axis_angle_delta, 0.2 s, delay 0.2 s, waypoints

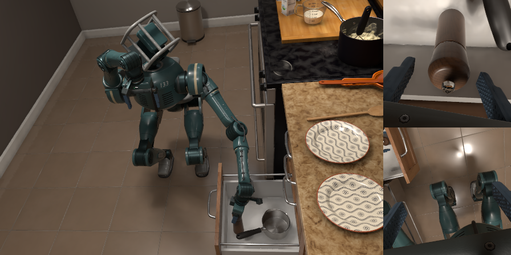R 414 45 964, 0 0 -100, 0 -100 0, 110. L 525 378 341, -4 -25 -97, 98 -21 1, 80. Camera 1473 471 1830, -72 -17 -68, -9 98 -15

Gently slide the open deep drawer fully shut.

right position: 0.0 0.0 0.0
left position: 0.1 0.7 7.0; rotation: 0.55 0.15 -0.82 16.1
